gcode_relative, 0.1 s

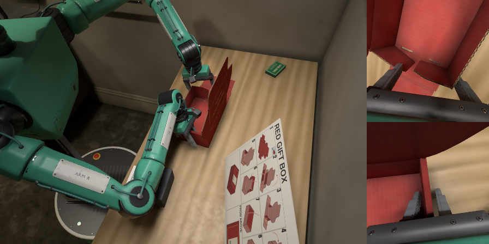R 574 -24 26, 39 -30 -87, -33 -93 17, 30. L 606 224 63, 23 -4 -97, -95 19 -23, 101. Base. Camera 618 -582 905, -9 59 -80, 100 3 -8

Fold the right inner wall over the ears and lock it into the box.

T1 G91 G1 X0.3 Y0.0 Z2.9
T2 G91 G1 X0.2 Y0.3 Z-0.3 A0.0 B0.0 C0.0 S100.9
